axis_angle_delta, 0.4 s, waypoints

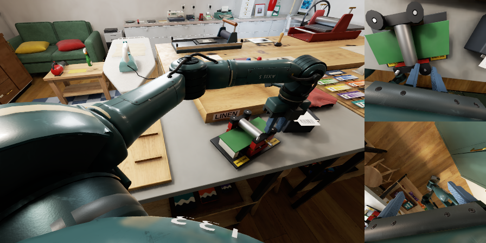R 318 -362 1094, -1 0 -100, -85 -53 1, 110. L 580 67 949, 0 0 -100, 76 -65 0, 29. Base. Head 41 42. Camera 92 55 1320, 56 49 -67, 66 -75 0

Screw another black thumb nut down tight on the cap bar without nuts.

right position: 0.0 0.0 0.0
left position: 0.1 0.0 0.0; rotation: 0.01 -0.01 -1.00 43.4; gripper: 2.0
base: 0.0 0.0 0.0
